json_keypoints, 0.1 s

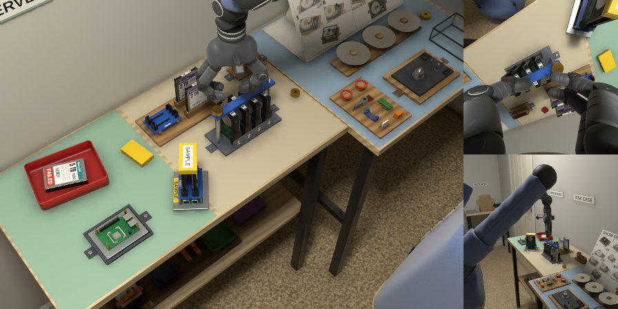R 683 175 166, 1 0 -100, 44 90 0, 30, tips 0 -27 159, 15 26 160, -15 25 160. Camera -95 732 1170, 50 -36 -79, -58 -81 0
{"arm": {"points": [682.5, 175.6, 285.7, 672.4, 152.7, 165.8, 694.3, 197.4, 165.7], "thumb": [0.0, -26.9, 158.8], "index": [15.2, 25.5, 160.1], "middle": [-15.2, 25.2, 160.2]}}

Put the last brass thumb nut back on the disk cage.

{"arm": {"points": [689.1, 120.2, 288.1, 687.0, 95.6, 168.0, 692.0, 145.5, 168.1], "thumb": [0.0, -27.2, 158.9], "index": [15.2, 25.7, 160.0], "middle": [-15.2, 25.4, 160.1]}}
